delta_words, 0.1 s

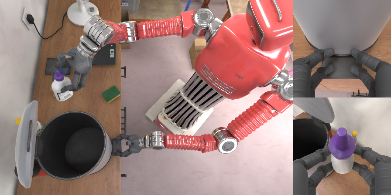R -229 640 268, -57 65 -49, -66 -1 75, 34, tips 18 -24 146, 18 25 146, -18 24 146, -18 -22 146. L -47 1022 82, -83 55 -8, -9 0 100, 30, tips 18 23 147, 18 -23 147, -18 -23 147, -18 23 146. Camera 1065, 10 94 33, 99 -11 0

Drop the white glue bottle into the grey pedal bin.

R right 16 up 32 near 44 ccw 1 close 15t500516495i500476491m500478492r500522492 L right 2 down 8 near 1 tipright 1 open 1t500500500i500500500m500499500r500503501
